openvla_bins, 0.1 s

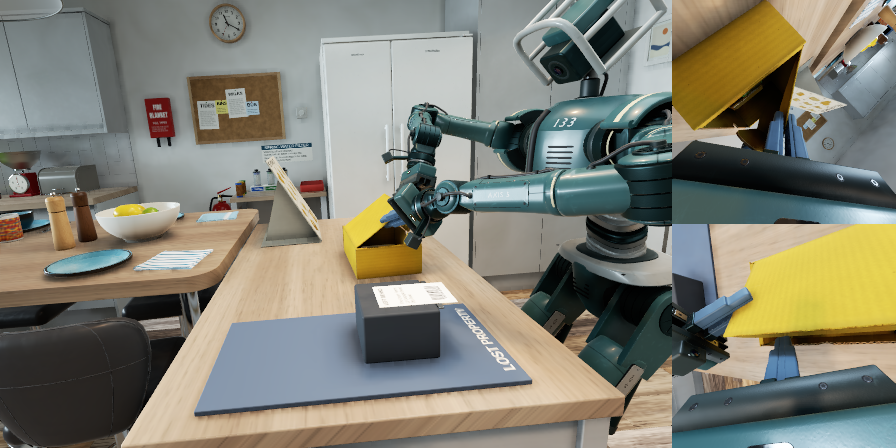R 177 -19 928, -25 96 -14, -20 9 98, 0. L 119 -7 876, -48 20 85, -65 -73 -19, 5. Base. Camera 328, -6 -97 -23

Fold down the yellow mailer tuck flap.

130 132 129 128 128 128 0 130 131 129 127 125 140 0 128 128 128
